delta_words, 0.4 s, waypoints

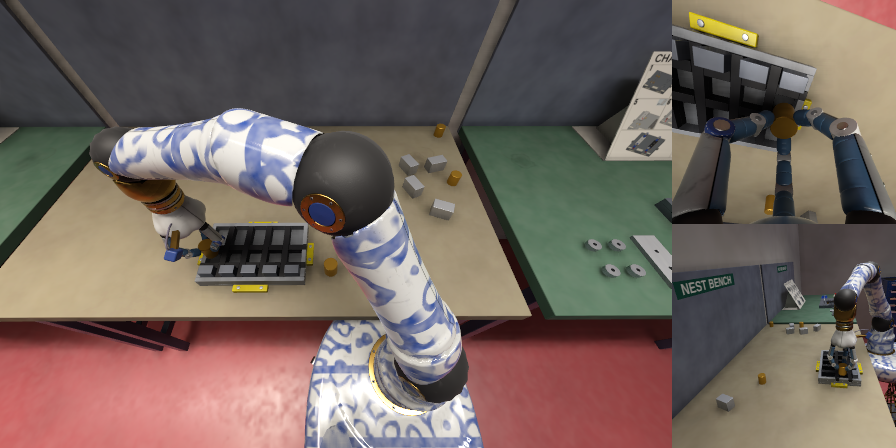R -293 480 278, 0 100 0, -97 0 25, 26, tips 0 -21 146, 19 10 146, -18 10 146. Base. Head 0 55. Camera 1416, 0 82 57, 100 0 0

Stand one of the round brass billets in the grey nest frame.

R right 1 down 6 near 4 tipleft 1 close 15t500511495i484492492m517491491 B500500500 E499500
